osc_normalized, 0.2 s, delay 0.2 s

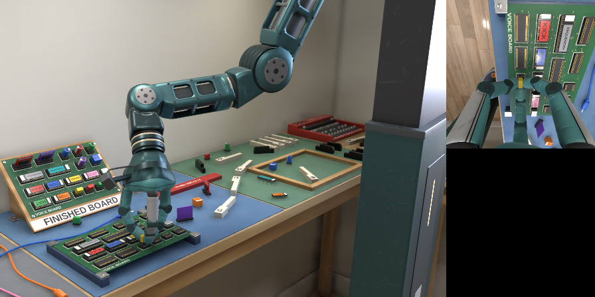R 223 402 43, 0 6 -100, 82 -57 -3, 5, tips 0 -12 152, 10 6 151, -7 4 150. Base. Camera -404 1022 469, 57 -77 -28, -80 -60 2

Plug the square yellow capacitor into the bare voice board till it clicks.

[0.000, 0.000, 0.000, 0.000, 0.000, 0.000, 1.00, 0.000, 0.000, 0.000, -0.006, 0.000, -0.001, 0.000, 0.000, 0.000, 0.000, 0.000, 0.000]
